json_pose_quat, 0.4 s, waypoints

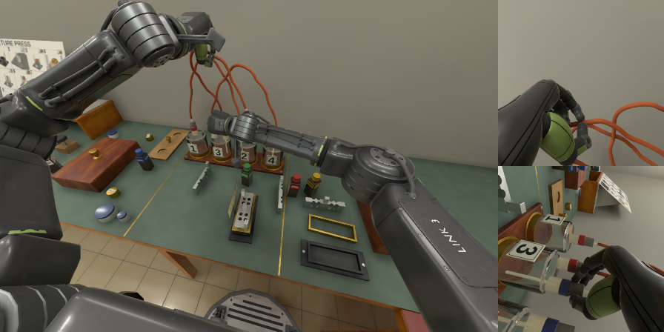R 618 233 164, 85 11 -51, -8 99 8, 16, tips 14 30 124, 24 60 125, 7 63 126, -10 43 56, -22 42 51. L 591 227 404, 71 -1 -71, -71 -1 -71, 0, tips 18 -34 107, 19 -52 109, 7 -45 63, -10 -43 56, -22 -41 51. Base. Head 13 45. Camera 102 20 509, 69 15 -71, 22 -98 0
{"right": {"position": [0.618, 0.233, 0.164], "rotation": [0.491, -0.015, 0.869, 0.053], "gripper": 0.016, "thumb": [0.014, 0.030, 0.124], "index": [0.024, 0.060, 0.125], "middle": [0.007, 0.063, 0.126], "ring": [-0.010, 0.043, 0.056], "little": [-0.022, 0.042, 0.051]}, "left": {"position": [0.591, 0.227, 0.404], "rotation": [0.269, -0.654, 0.652, -0.274], "gripper": 0.000, "thumb": [0.018, -0.034, 0.107], "index": [0.019, -0.052, 0.109], "middle": [0.007, -0.045, 0.063], "ring": [-0.010, -0.043, 0.056], "little": [-0.022, -0.041, 0.051]}, "base": [0.000, 0.000, 0.000], "head": [0.219, 0.785]}

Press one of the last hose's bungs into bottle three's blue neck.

{"right": {"position": [0.605, 0.231, 0.169], "rotation": [0.493, -0.014, 0.868, 0.054], "gripper": 0.049, "thumb": [0.014, 0.009, 0.123], "index": [0.024, 0.083, 0.124], "middle": [0.007, 0.084, 0.125], "ring": [-0.010, 0.043, 0.059], "little": [-0.021, 0.039, 0.054]}, "left": {"thumb": [0.018, -0.039, 0.103], "index": [0.020, -0.044, 0.104], "little": [-0.021, -0.041, 0.051]}, "head": [0.216, 0.785]}
